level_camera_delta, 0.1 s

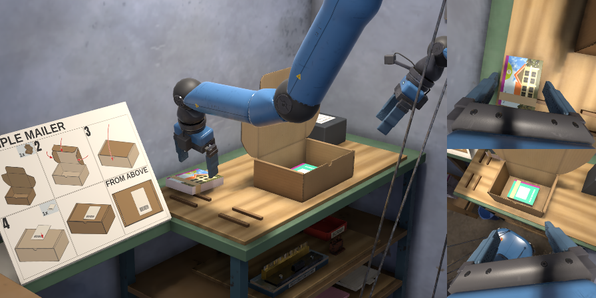R 403 559 1764, -56 82 10, 17 0 99, 94. L -64 678 1779, 8 93 35, 75 17 -64, 94. Base. Camera 1606, 0 34 94, 100 0 0

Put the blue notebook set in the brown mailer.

R500500500 L498517498500500500500
